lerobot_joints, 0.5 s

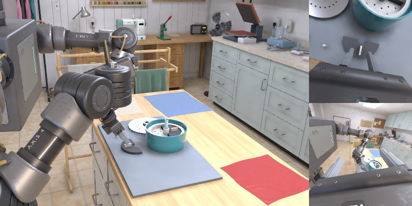R joints 36 64 -4 128 -42 45 -111, 378 -221 500, -4 100 -7, 93 6 36, 110. L joints 91 4 -143 125 -71 -48 55, 444 212 64, 50 17 -85, 31 -95 0, 40. Torso joints 861. Base. Camera 372 -1037 713, 15 92 -36, 99 -15 2
{"right_j1.pos": 35.9, "right_j2.pos": 64.1, "right_j3.pos": -4.3, "right_j4.pos": 128.5, "right_j5.pos": -42.1, "right_j6.pos": 45.4, "right_j7.pos": -110.6, "right_grip.pos": 100, "left_j1.pos": 91.2, "left_j2.pos": 3.7, "left_j3.pos": -142.6, "left_j4.pos": 124.7, "left_j5.pos": -71.3, "left_j6.pos": -48.4, "left_j7.pos": 55.0, "left_grip.pos": 36, "t1.pos": 861.1, "forward.pos": 0.0, "left.pos": 0.0, "turn_left.pos": 0.0}

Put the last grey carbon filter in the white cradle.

{"right_j1.pos": 35.6, "right_j2.pos": 64.2, "right_j3.pos": -4.1, "right_j4.pos": 128.5, "right_j5.pos": -42.0, "right_j6.pos": 45.6, "right_j7.pos": -110.7, "right_grip.pos": 100, "left_j1.pos": 87.3, "left_j2.pos": 8.7, "left_j3.pos": -139.1, "left_j4.pos": 119.4, "left_j5.pos": -69.8, "left_j6.pos": -50.1, "left_j7.pos": 45.2, "left_grip.pos": 18, "t1.pos": 861.4, "forward.pos": -0.2, "left.pos": 0.0, "turn_left.pos": 0.0}
